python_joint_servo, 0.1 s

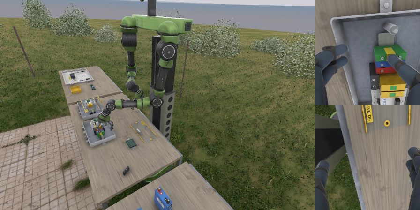R joints -56 -33 129 38 -105 73, 118 -46 1017, 4 8 -100, 98 -19 3, 126, tips 0 -75 146, 12 74 147, -12 74 147. L joints -32 3 89 -11 -53 -163, 485 -12 952, 0 0 -100, 95 -32 0, 66, tips 0 42 145, 12 -41 147, -12 -41 147. Torso joints 836. Base. Camera 814 943 1800, -58 -62 -54, -75 66 4
right.servo_j([-0.977, -0.572, 2.251, 0.670, -1.840, 1.266])
right.gripper.move(0.126)
right.move_thumb(0.000, -0.075, 0.146)
right.move_index(0.012, 0.074, 0.147)
right.move_middle(-0.012, 0.074, 0.147)
left.servo_j([-0.557, 0.045, 1.550, -0.187, -0.921, -2.845])
left.gripper.move(0.066)
left.move_thumb(0.000, 0.042, 0.145)
left.move_index(0.012, -0.041, 0.147)
left.move_middle(-0.012, -0.041, 0.147)
torso.move(0.836)
base.move(0.000, 0.000, 0.000)

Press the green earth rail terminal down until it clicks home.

right.servo_j([-0.976, -0.572, 2.251, 0.670, -1.841, 1.265])
left.servo_j([-0.554, 0.050, 1.528, -0.180, -0.916, -2.847])
left.move_thumb(0.000, 0.043, 0.145)
left.move_index(0.012, -0.040, 0.147)
